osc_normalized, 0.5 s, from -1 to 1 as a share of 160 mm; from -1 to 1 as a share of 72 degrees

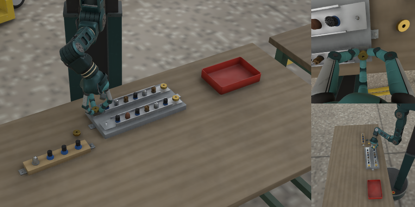R 335 8 43, -1 0 -100, -18 -98 0, 23, tips 0 -20 152, 17 10 152, -18 10 152. Base. Camera 1784 60 1229, -77 9 -63, 8 100 4

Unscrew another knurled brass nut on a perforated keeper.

[-0.005, 0.000, 0.002, -0.005, 0.000, -0.748, 0.61, 0.000, 0.000, 0.007, 0.001, 0.003, 0.006, 0.003, -0.005, 0.006, 0.000, 0.000, 0.000]
